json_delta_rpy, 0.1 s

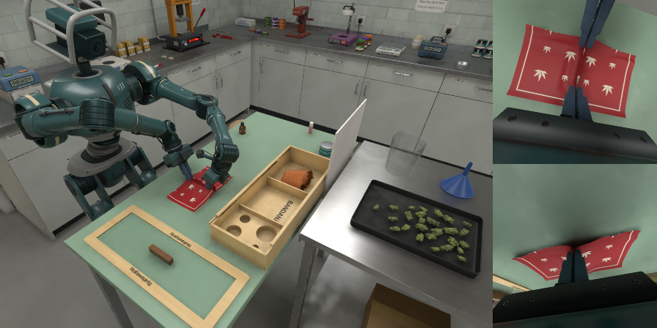R 398 85 29, 44 1 -90, -3 100 0, 3. L 501 88 30, -45 -2 -89, -4 100 0, 2. Base. Camera 1103 -537 763, -46 66 -59, 82 57 0

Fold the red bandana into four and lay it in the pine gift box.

{"right": {"position": {"x": 0.0, "y": 0.0, "z": 8.0}, "rotation": {"roll": 0.0, "pitch": -0.1, "yaw": 0.5}, "grip": 0.05}, "left": {"position": {"x": 0.0, "y": 0.0, "z": 7.9}, "grip": 0.05}}
